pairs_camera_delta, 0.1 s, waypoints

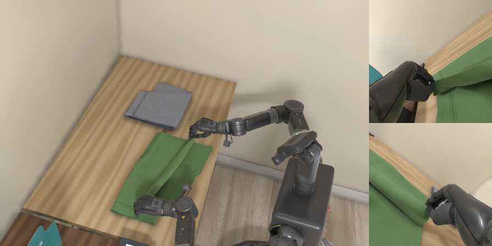R 46 64 1791, -53 48 70, -81 -54 -24, 0, tips 14 49 120, 24 58 126, 5 59 127, -12 50 121, -28 51 109. L -173 344 1533, -53 48 70, 81 54 24, 0, tips 18 -48 121, 21 -61 126, 4 -52 123, -12 -51 122, -28 -53 109. Base. Camera 1424, 9 -68 -73

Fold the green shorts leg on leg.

R: position x=-12 y=-21 z=-11 rotation rx=+0.3 ry=-1.1 rz=+0.7 thumb thumb_x=+6 thumb_y=+29 thumb_z=-19 index index_x=-4 index_y=-25 index_z=-12 middle middle_x=+0 middle_y=-17 middle_z=-8 ring ring_x=+0 ring_y=+0 ring_z=+0 little little_x=+0 little_y=+0 little_z=+0 | L: position x=-7 y=-11 z=-6 rotation rx=-0.4 ry=+0.7 rz=-1.3 thumb thumb_x=+3 thumb_y=-31 thumb_z=-21 index index_x=-2 index_y=+28 index_z=-13 middle middle_x=+1 middle_y=+7 middle_z=-4 ring ring_x=+0 ring_y=+0 ring_z=+0 little little_x=+0 little_y=-1 little_z=+0 | base forward=+0 left=+0 turn_left=+0.0
